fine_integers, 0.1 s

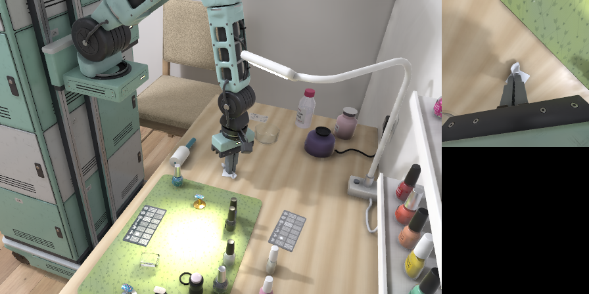R 632 -171 15, 0 0 -100, -60 -80 0, 2. Camera 837 -954 674, -24 77 -59, 94 33 5
63231,-17126,1507,-29777,9976,60,177

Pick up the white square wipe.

62105,-15342,3506,-29767,10011,52,69
